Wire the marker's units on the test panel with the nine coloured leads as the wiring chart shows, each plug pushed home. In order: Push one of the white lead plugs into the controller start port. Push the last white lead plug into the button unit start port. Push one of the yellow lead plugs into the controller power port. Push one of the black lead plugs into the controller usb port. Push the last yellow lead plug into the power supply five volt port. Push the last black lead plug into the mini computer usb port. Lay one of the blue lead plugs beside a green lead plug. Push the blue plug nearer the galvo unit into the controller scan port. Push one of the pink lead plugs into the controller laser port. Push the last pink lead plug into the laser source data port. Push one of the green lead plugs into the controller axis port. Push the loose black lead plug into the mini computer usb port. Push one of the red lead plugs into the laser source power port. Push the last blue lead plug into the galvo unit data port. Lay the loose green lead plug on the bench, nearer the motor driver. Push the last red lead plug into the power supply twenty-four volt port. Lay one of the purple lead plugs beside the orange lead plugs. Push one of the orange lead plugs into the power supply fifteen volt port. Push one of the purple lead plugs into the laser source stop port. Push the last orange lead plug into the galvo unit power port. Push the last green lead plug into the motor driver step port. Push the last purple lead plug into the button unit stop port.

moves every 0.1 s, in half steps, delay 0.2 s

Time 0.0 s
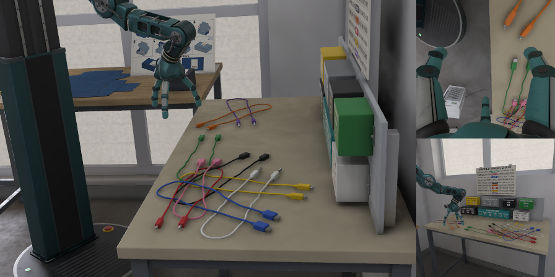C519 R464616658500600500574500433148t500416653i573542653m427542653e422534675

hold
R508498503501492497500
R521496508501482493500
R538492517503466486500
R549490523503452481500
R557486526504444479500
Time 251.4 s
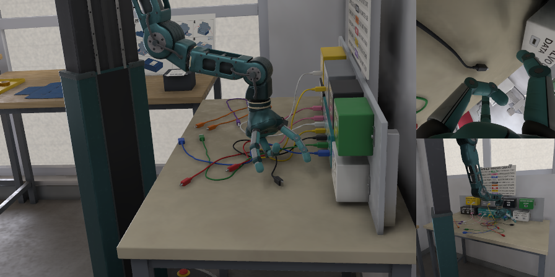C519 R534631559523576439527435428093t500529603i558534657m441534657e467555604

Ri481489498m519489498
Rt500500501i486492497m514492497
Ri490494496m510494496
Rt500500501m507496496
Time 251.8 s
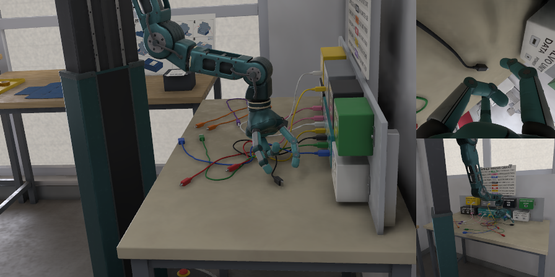C519 R534631559523576439527435428049t500528602i530517657m469518657e467555604

Rt500501501
Rt500501502i499499499
hold
R508506503t500500502
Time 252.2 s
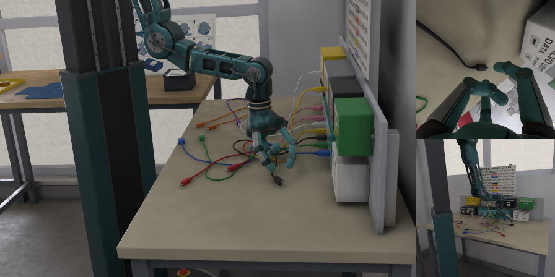C519 R534631559523576439527435428037t500529605i522513653m478513653e467555604

R516512506500498500500
R515516505
R510518502
R505514502
R503508501502500499500
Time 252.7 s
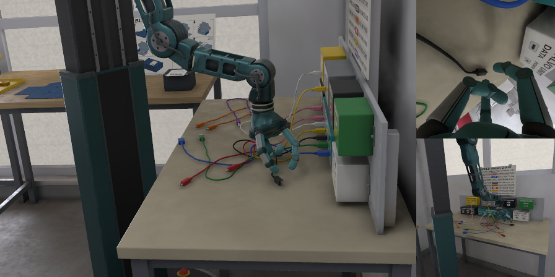C519 R536634560523576440527435429037t500529606i522513653m478513653e471554603

R500504500
R497504499
R495502498
R492502497
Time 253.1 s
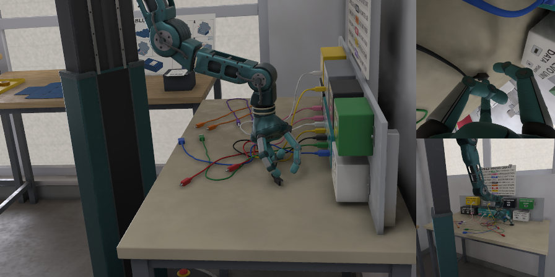C519 R537636560523577440527436428037t500529606i522513653m478513652e471554602

R490504498
R490504496
R488506497m499501501
R490506496m499500502
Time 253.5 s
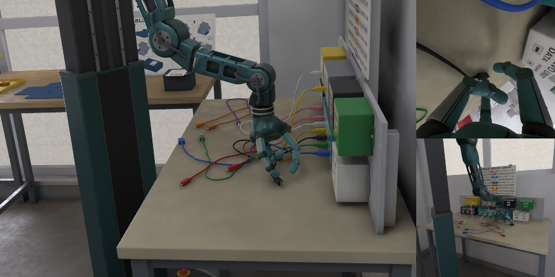C519 R536636559523576440527436429037t500529606i522513653m478513652e470554603

hold
Rm501499500
R500500500
Rm501499499
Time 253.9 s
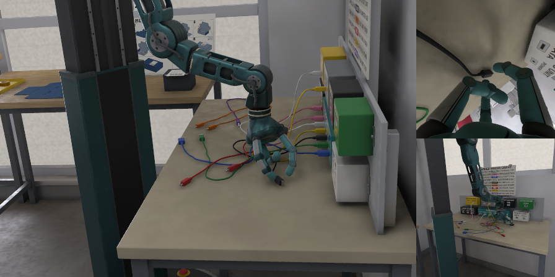C519 R534636559523577440527436428038t500529606i522513653m477513654e469555603

hold
hold
hold
hold
R497502497
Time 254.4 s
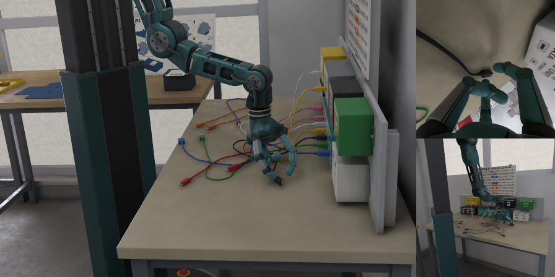C519 R534636559523577440527436428037t500529606i522513653m478513653e469555603

R494504496
R491506495
R491506495
R494504496
